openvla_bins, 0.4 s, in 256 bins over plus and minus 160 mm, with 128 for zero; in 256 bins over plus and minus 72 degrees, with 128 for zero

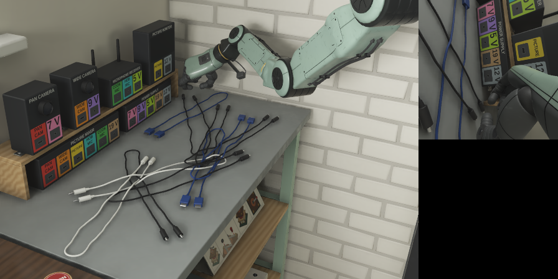R -47 -177 1767, -14 47 87, -98 8 -20, 10, tips 22 36 128, 23 77 130, 8 52 90, -13 48 80. Base. Camera 707, 2 -89 -46

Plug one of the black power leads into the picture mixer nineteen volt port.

128 129 131 128 128 128 22 128 128 128 128 128 128 128 128 128 128 128 128 128 128 128
